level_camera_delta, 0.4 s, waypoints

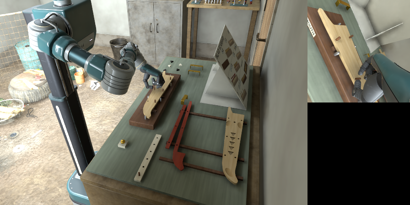R -23 640 989, 2 96 -29, 100 0 9, 5, tips 18 32 107, 18 62 108, 6 43 70, -10 41 61, -22 40 56. Base. Camera 700, -3 59 81, 100 4 0

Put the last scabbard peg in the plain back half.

R500488498500500500501t500500500i500500500m500500504r500500504l501499504
